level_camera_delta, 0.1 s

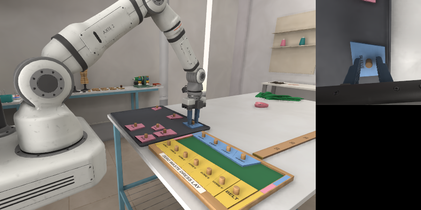R 172 294 798, -1 100 1, 88 0 48, 30. Base. Camera 318, 0 25 97, 100 0 0

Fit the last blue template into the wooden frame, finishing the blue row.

R500500500500500500470 B500500500
